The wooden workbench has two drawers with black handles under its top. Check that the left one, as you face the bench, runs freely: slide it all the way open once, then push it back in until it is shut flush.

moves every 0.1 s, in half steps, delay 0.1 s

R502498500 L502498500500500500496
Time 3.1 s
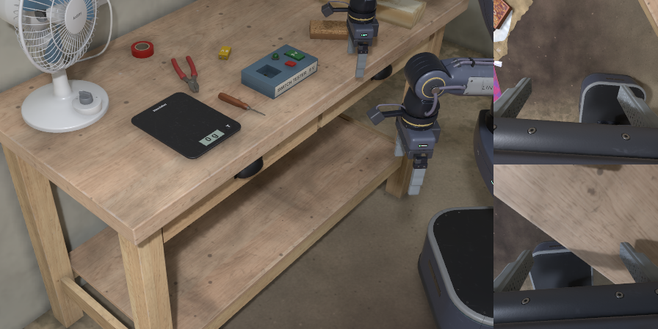C541 R571733620500600500495500600110e646673644 L581724501500600500495500600110e659673511

L496504506504498504500
L488514512512494508491
R502500502 L481524521522492511500
L473532525529490515494
L469534527533488519500
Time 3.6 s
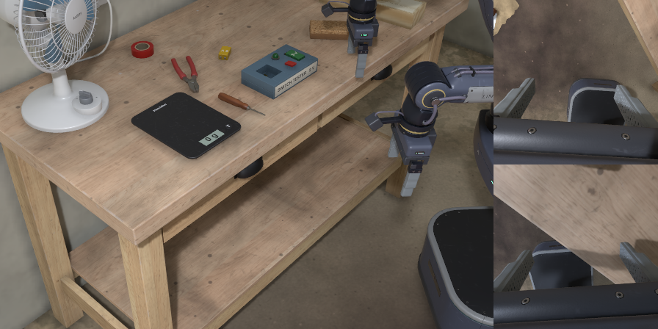C541 R571733620500600500495500600110e646673644 L578728504494599512491488599095e659673509

L467532529533486519494
L467532529533486519500
L465534529533488519494
L467532529533488519500
L467532529533488519494
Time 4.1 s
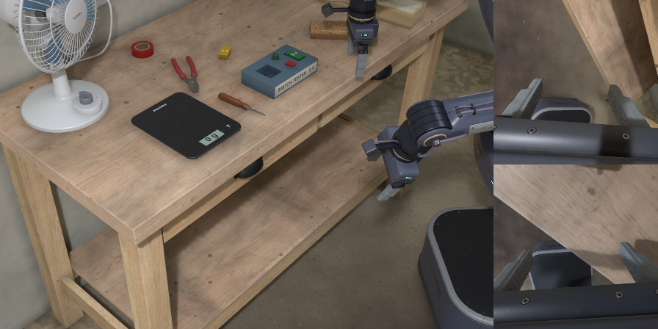C541 R571733620500600500495500600110e646673644 L569738512475589538484457589083e660675504

L467528529533486519500
L465528527533486519494
L465528527533488519500
L465528529533488519494
L465526529533488519500
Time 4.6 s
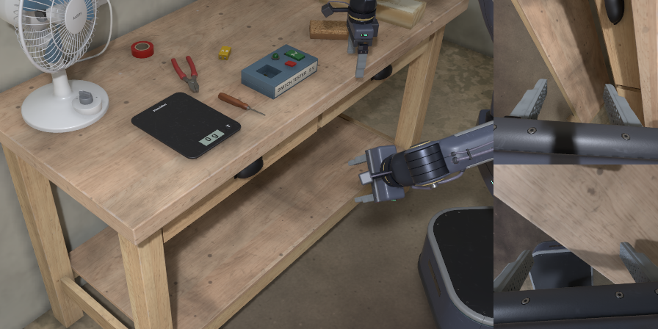C541 R571733620500600500495500600110e646673644 L559746519456568558484430570065e658679497

L465526529533488519494
L467524527531486519500
L467524527533486519495
L467524527533488519500
L465524525533488519500
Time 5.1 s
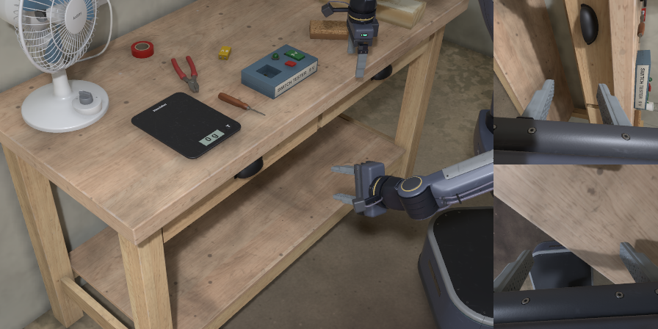C541 R571733620500600500495500600110e646673644 L549753527439540568491411544054e654690488

L465522525533486519500
L467522525533486519500
L467522525533488519500
L467520523533488519500
L469520521531488517500
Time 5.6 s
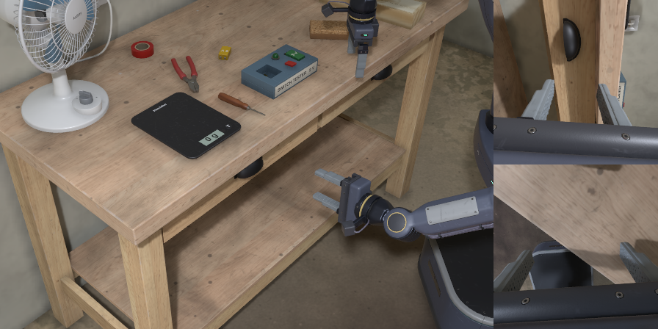C541 R571733620500600500495500600110e646673644 L539760533427507568504401515054e648712476

L475516517525488515500
L482510513516492511500
hold
hold
L502498500500500500500
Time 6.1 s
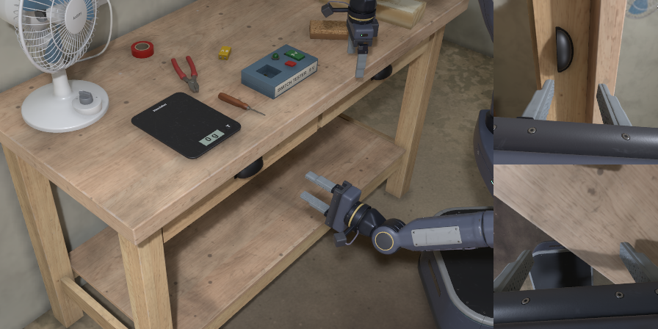C541 R571733620500600500495500600110e646673644 L534763536422490562513401500054e643732472

hold
L498500504502500502500
L478502513508496506500
L457506522516494509500
L437510533525490513500
L428512541529488515500
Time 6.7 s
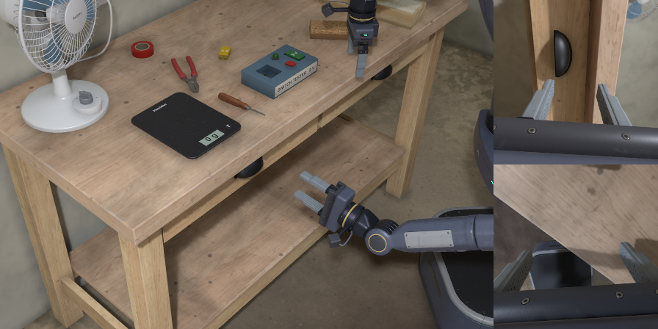C541 R571733620500600500495500600110e646673644 L529764538422483560516402493054e639739475

L422510547531488517500
L426506549529488517500
L438500549520492511500
L452492542510496504489
L463486531
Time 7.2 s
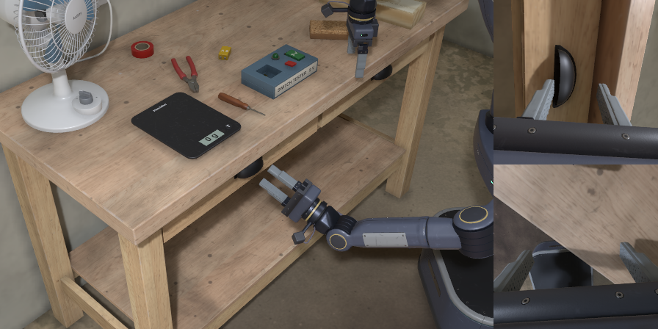C541 R571733620500600500495500600110e646673644 L509766551421459545531409472054e622761500

L475486523500498500500
L485488515
L492490510
L498494506
L498494504
